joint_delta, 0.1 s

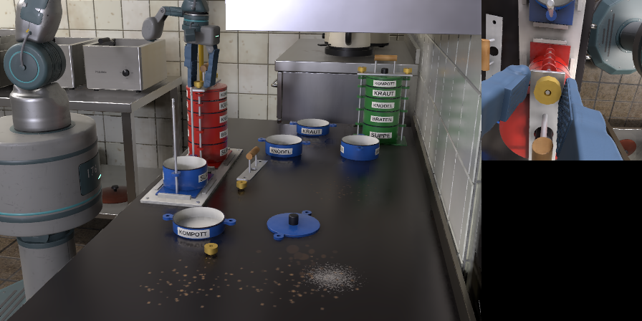R joints 1 11 114 1 59 -76, 465 -4 239, -7 2 -100, -96 28 7, 33. Torso joints 19. Base. Camera 770 -1426 505, -12 94 -32, 99 13 0

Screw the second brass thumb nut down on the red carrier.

R498501499475502201500 B500500500
